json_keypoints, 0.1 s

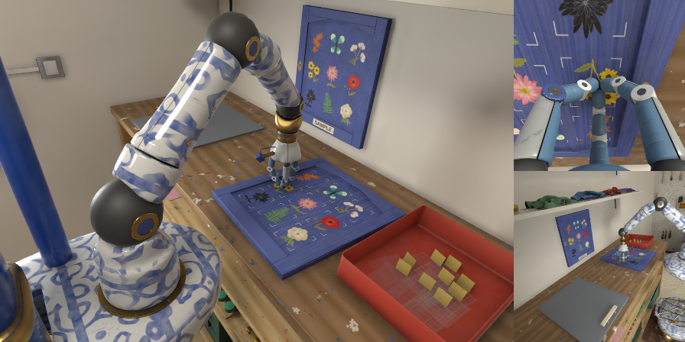R 541 159 29, 1 1 -100, 55 84 1, 5, tips 0 -10 146, 9 6 146, -10 5 146. Base. Camera -29 -462 593, 51 68 -53, 81 -59 3
{"arm": {"points": [540.4, 157.5, 149.5, 534.5, 148.0, 29.3, 548.3, 169.1, 29.6], "thumb": [0.0, -10.2, 145.8], "index": [8.6, 5.7, 145.9], "middle": [-10.1, 5.0, 146.1]}, "base": [0.0, 0.0, 0.000]}

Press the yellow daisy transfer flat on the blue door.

{"arm": {"points": [540.7, 153.0, 143.6, 533.5, 143.2, 23.4, 548.4, 166.0, 23.7], "thumb": [0.0, -11.4, 147.0], "index": [10.4, 5.6, 147.1], "middle": [-10.8, 5.8, 147.2]}, "base": [0.0, 0.1, 0.000]}
